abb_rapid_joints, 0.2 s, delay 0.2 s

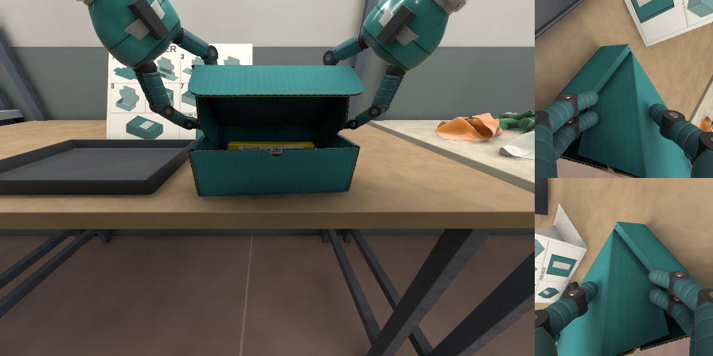R joints 86 75 -55 127 -112 60 30, 520 -117 929, 48 40 -78, -51 -59 -62, 52, tips 0 -35 146, 12 33 147, -12 34 147. L joints 117 77 -93 132 -120 49 55, 507 102 933, 53 -36 -77, 56 -53 63, 51, tips 0 34 145, 12 -34 147, -12 -34 146. Torso joints 407. Base. Head 0 28. Camera 190 0 963, 88 0 -47, 0 -100 0
T_ROB_R: MoveAbsJ [85.6,74.7,-55.2,126.8,-111.9,60.1,30.2], vmax, fine, tool0;
T_ROB_R: g_MoveTo 51.9;
T_ROB_R: Set_thumb [0.0,-35.4,145.6];
T_ROB_R: Set_index [11.5,33.4,146.8];
T_ROB_R: Set_middle [-11.5,33.8,146.7];
T_ROB_L: MoveAbsJ [117.3,77.1,-92.9,131.7,-120.0,48.6,54.5], vmax, fine, tool0;
T_ROB_L: g_MoveTo 51.4;
T_ROB_L: Set_thumb [0.0,34.4,144.9];
T_ROB_L: Set_index [11.5,-34.1,146.8];
T_ROB_L: Set_middle [-11.5,-34.2,146.2];
Set_torso [407.3];
Set_base [0.0,0.0,0.0];
Set_head [0.0,28.1];

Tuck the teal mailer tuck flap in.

T_ROB_R: MoveAbsJ [85.6,74.6,-55.3,126.7,-112.0,60.2,30.2], vmax, fine, tool0;
T_ROB_R: g_MoveTo 49.4;
T_ROB_R: Set_thumb [0.0,-33.4,145.6];
T_ROB_R: Set_index [11.5,33.6,146.9];
T_ROB_R: Set_middle [-11.5,32.3,146.7];
T_ROB_L: MoveAbsJ [130.9,76.8,-91.1,127.9,-97.6,62.9,59.8], vmax, fine, tool0;
T_ROB_L: g_MoveTo 60.5;
T_ROB_L: Set_thumb [0.0,39.9,145.9];
T_ROB_L: Set_index [11.5,-38.4,146.8];
T_ROB_L: Set_middle [-11.5,-38.1,147.0];
Set_base [0.1,0.0,0.0];
